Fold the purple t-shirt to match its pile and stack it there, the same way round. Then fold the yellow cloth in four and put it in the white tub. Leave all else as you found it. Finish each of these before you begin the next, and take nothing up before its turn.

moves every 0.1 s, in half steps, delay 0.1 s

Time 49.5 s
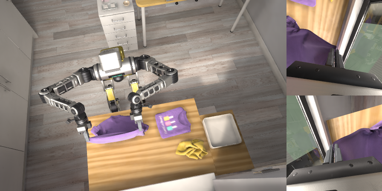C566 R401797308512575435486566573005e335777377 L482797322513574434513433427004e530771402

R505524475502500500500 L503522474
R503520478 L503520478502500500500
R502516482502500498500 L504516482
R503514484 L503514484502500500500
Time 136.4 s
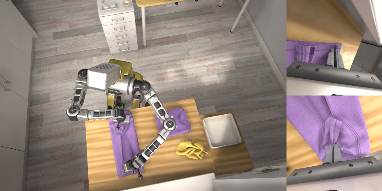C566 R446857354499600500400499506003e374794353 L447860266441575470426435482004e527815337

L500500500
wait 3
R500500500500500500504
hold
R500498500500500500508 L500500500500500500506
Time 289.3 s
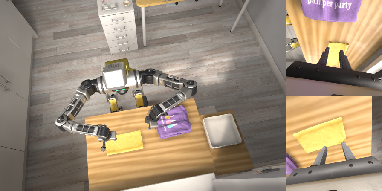C566 R428830317501600499400501492047e358792337 L493826338476596486511488401032e562786390

R473514518493516483497
R468518519491520480500
R471520518491522480500
R473522516493524479500
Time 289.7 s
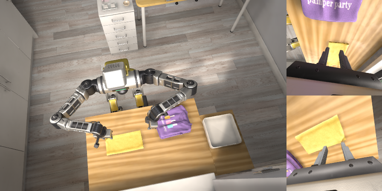C566 R421833321514599492401514505044e344796345 L493826338476596486510488401032e562786390

R477524515493524479500
R482526511491524478500
R485528508491524478500
R489530506491522478500
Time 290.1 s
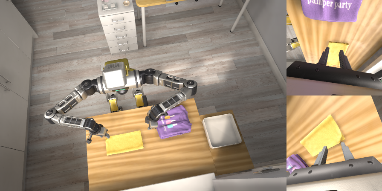C566 R416839324529594481409533523044e333802355 L493826338476596486511488401032e562786390

R493530505491522480500
R495532503491522478500
R498532500492522476500
R503536496496522477500
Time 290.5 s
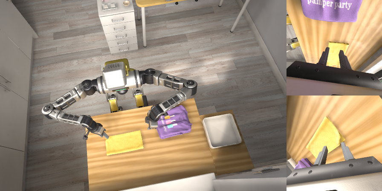C566 R415846325540586470421550535044e325806365 L493826338476596486511488401032e562786390

R509538493498522477500
R511534492500518478500
R511530492499514482500
R510524491498510488500
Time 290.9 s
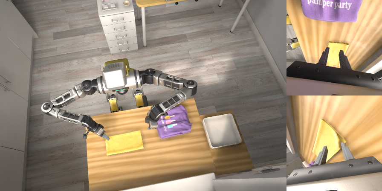C566 R417853323548580463434560544044e323809369 L493826338476596486511488401032e562786390

R509516493499506492500
R505508497501504494500
R500502500500502498500
hold
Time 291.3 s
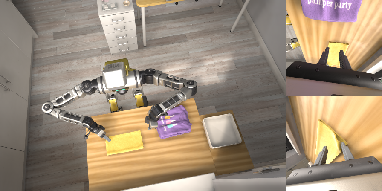C566 R419856322551577461440564547044e323810369 L493826338476596486511488401032e562786390

R500500500
hold
R502502498
R505504497
R507504493
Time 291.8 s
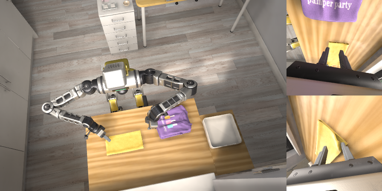C566 R419856322551577461439564547044e323811368 L493826338476596486510488401032e562786390

R508500491
R510496491
R509492493
R507490495
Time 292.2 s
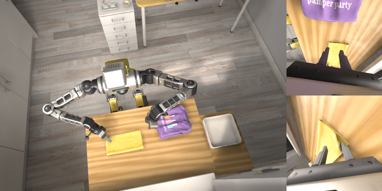C566 R421856320551577461439564547044e325811366 L493826338476596486511488401032e562786390

R505488497
R505488497
R505488495
R505488495
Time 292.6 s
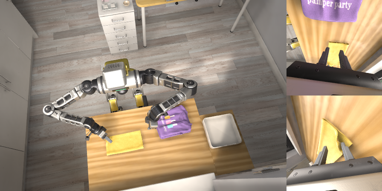C566 R422853320551577461439564547044e326811364 L493826338476596486510488401032e562786390

R505488495e503490492
R507488495
R507490497
R502492498
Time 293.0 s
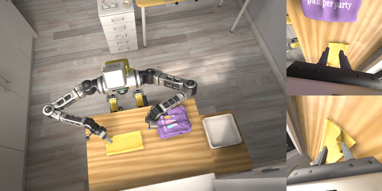C566 R423851318551577461439564547044e327809362 L493826338476596486511488401032e562787390

R502494498
hold
R500500500
hold
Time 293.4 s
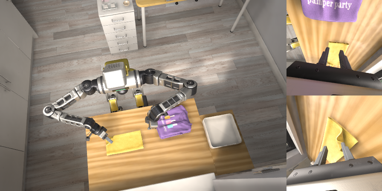C566 R424850318551577461439564547044e327809362 L493826338476596486511488401032e562787390

hold
R497500504
R493502505
R493502507498502500500
R493502507
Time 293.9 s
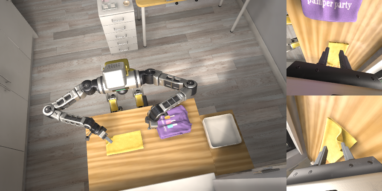C566 R423850319551576460440565547044e326809364 L493826338476596486510488401032e562787390

R493500507
R493500505
hold
hold
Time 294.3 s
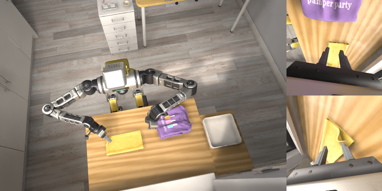C566 R421850320551576460440565547044e325809365 L493826338476596486510488401032e562787390

hold
R498502502
R495504505
R493506507502498502500
R489506508
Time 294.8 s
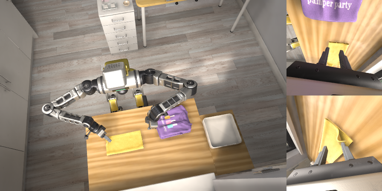C566 R421851321551576460440565547044e324809366 L493826338476596486511488401032e562787390

R486504510
R484502514
R484500514
R484498512
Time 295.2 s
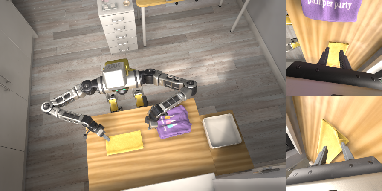C566 R417851324550577461439564547044e322808371 L493826338476596486510488401032e562787390

R489496508502498502500
R493496507501496504500
R495496503501496504500
R497496504501496506500
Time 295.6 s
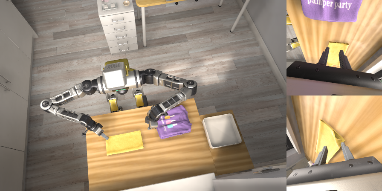C566 R415851325549578462437562546044e321807373 L493826338476596486511488401032e562787390

R498494502501496506500
R498492502501496506500
R498492502501496506500
R500492502501494508500
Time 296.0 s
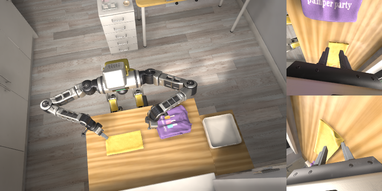C566 R414849326547581464433559544044e322807371 L493826338476596486511488401032e562787390

R500492500
R500492500501498504500
R498494500501498504500
R500496498
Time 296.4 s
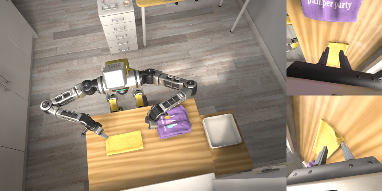C566 R414848326544583466429556543044e322806369 L493826338476596486511488401032e562787390

R500498500
hold
hold
hold
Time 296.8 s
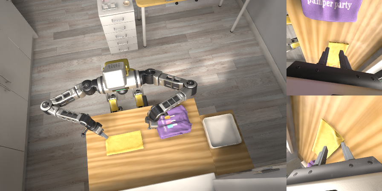C566 R414847326544583466428555543044e323806369 L493826338476596486510488401032e562787390

R502498498499496504500
R507494497501492508500
R511492496502486512500
R515490494503482517503
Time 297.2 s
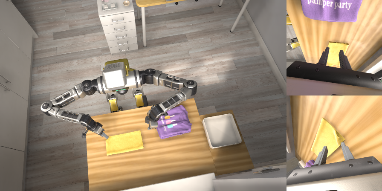C566 R416846325541586469423551538044e325806365 L493826338476596486511488401032e562787390

R521490493503480521500
R526494492502478523504
R528496490502478523500
R532498491504478523500
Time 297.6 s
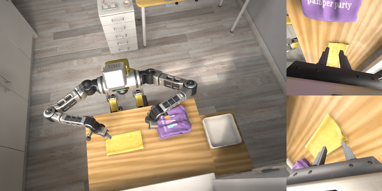C566 R421845324531592477410537525049e334804353 L493826338476596486511488401032e562787390

R536500490505478521500
R540502488507476519503e561484449
R547506487507476519500e573482449
R553510486509476520500
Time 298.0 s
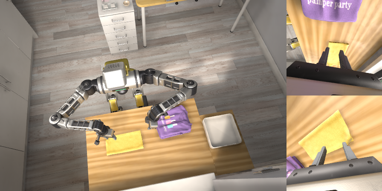C566 R430845321519597486403521510052e349801341 L493826338476596486510488401032e562786390

R557514485509476520500
R557518485509476520504
R553524488509476518500
R544528491508476515500
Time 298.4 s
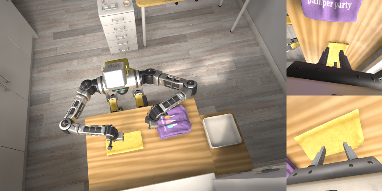C566 R442849318506600496400506492056e368800333 L493826338476596486511488401032e562786390

R532536493506482511500
R519544495503488507500
R512540498502494502500
R508532499502496502500
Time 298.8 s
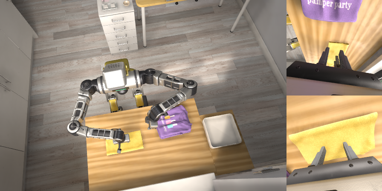C566 R447858317500600500402500482056e376804331 L493826338476596486510488401032e562786390

R504516499
hold
hold
hold
R500500500
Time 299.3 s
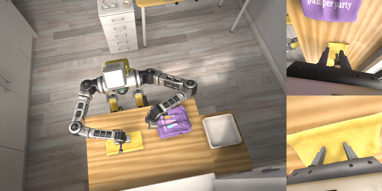C566 R448860317499600500402499481056e377805331 L493826338476596486510488401032e562786390

R500504500
R500508500
R500508500
R500508500
R500510500
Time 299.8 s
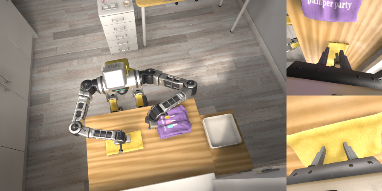C566 R448861317500600500402500481056e377805331 L493826338476596486511488401032e562786390

R500510500
R500510500
R498508500500500500492
hold
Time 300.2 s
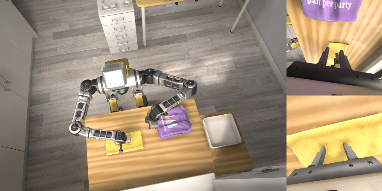C566 R448862317500600500402500481056e377806331 L493826339476596486511488401032e562786390

hold
R500508500
R500508500500500500496
hold
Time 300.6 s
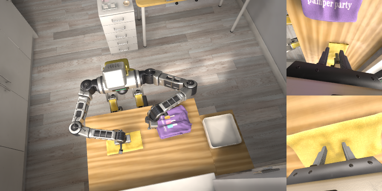C566 R448862317500600499402500481045e377806331 L493826339476596486511488401032e562786390

R498508500500500500494
hold
R498508500502500502495
hold
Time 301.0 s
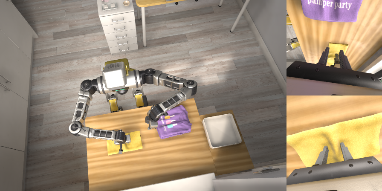C566 R448862317500600500402500481035e377806331 L493826339476596486511488401032e562786390

R500508500500500500494
hold
R498508500500500500495
hold
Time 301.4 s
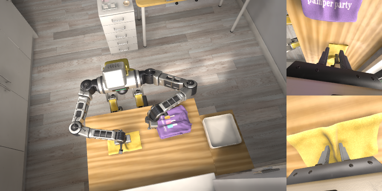C566 R448862317500600499402500481025e377806331 L493826339476596486511488401032e562786390

R498508500500500502494
hold
R498508500502500500494
hold
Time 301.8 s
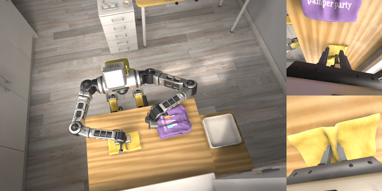C566 R448862317500600500402500481016e377806331 L493826339476596486511488401032e562786390

R498508500500500502492
R498508500500500502492
R498510502500500500494
R498510502500500500494
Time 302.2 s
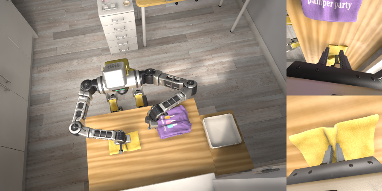C566 R448861317500600499402500481011e377806331 L493826339476596486511488401032e562786390

R498508500502500502495
R498508500502500502495
R498510502500500502495
hold
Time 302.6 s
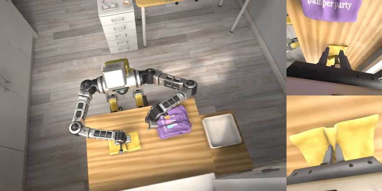C566 R448861317500600499402500481011e377806331 L493826339476596486510488401032e562786390

hold
R500496500
R498490500502500500500
R498480500
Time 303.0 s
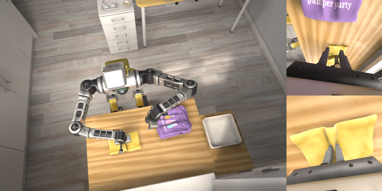C566 R448860317500600500402500481010e377805331 L493826338476596486511488401032e562786390

R498464500
R500454500
R500454500
R500454500
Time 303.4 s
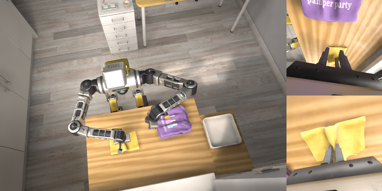C566 R448851317500600500402500481009e377801331 L493826338476596486511488401032e562786390

R500452500
R500454500502500500500
R500454500
R502454500
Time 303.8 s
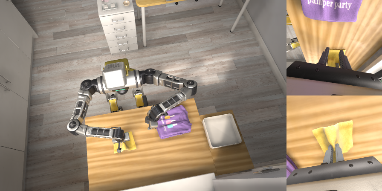C566 R448840317500600500402500481009e378796331 L493826338476596486511488401032e562786390

R502454500
R500458500
R500464500
R500472500
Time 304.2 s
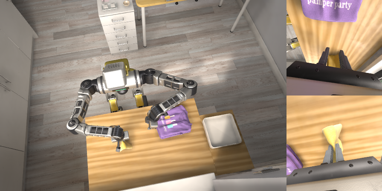C566 R448832317499600501402500481009e379792332 L493826338476596486510488401032e562786390

R500480500
R500490500
hold
hold
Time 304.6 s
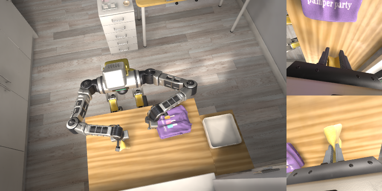C566 R448829317500600500402500481009e379790332 L493826338476596486510488401032e562786390

hold
hold
hold
hold
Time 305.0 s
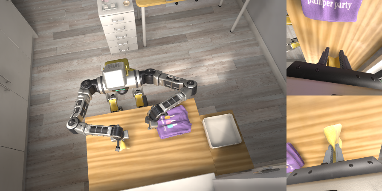C566 R448829317499600500402500481009e379790332 L493826338476596486511488401032e562786390

hold
hold
hold
hold
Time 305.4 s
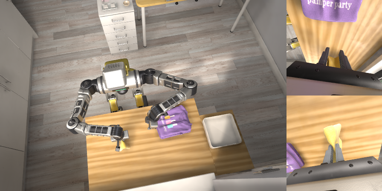C566 R448829317499600500402500481009e379790332 L493826338476596486511488401032e562786390

hold
hold
hold
hold
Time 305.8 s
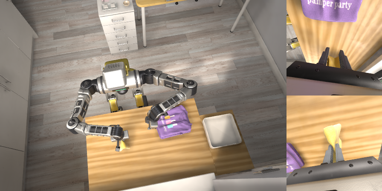C566 R448829317499600500402500481009e379790332 L493826338476596486511488401032e562786390

hold
hold
hold
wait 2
R502486500500500498500e499480504 L511496508500504498500
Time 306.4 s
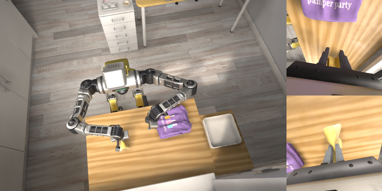C566 R448829317499600500402500481009e379790332 L493826338476596486511488401032e562786390

R506470499e503462509 L522490514501508494500
R514452500501500496500e513462508 L535482524501512492500
R522442500501502496500 L543478531502514490500
R528444501499502494500 L547478536502516488500
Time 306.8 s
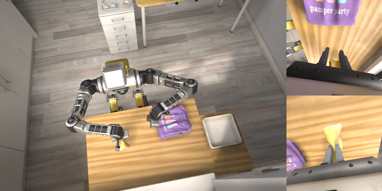C566 R451820317502600501402502482009e382783333 L500822343480597489502489401032e564786395

R530452501501500494500e527466508 L547480536504518488500
R536460500501500494500e528462513 L543484537504520487500
R544462501501500492500e535470510 L540486541504520487500
R552468502502500490500 L540486541506520487500
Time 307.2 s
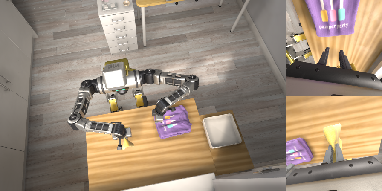C566 R457811317505600501402505482009e389776336 L508819351487599493488491401032e567787402

R559472501502500490500 L538488541506522487500
R561476502499500492500 L534490540506522487500
R560482504499500492500 L530492537506518487500
R550490502 L523494530504514490500
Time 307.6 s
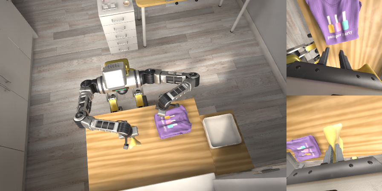C566 R471805318512599502402512482009e400774337 L517816361497600499471498404032e568787407

R535496500501500494500 L515496521503510494500
R518498501 L506498511503504496500
hold
hold
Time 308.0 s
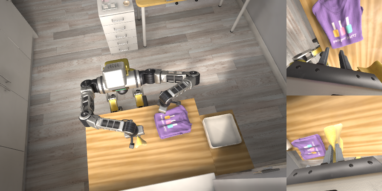C566 R476805318514599503403514482009e404774338 L519815364500600500466500406032e569788408

L500500500500500500500
hold
hold
hold
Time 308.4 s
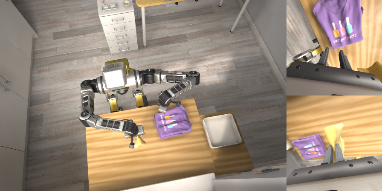C566 R476805318514599503403514482009e404774338 L519815364500600500466501406032e569788408

hold
hold
hold
hold
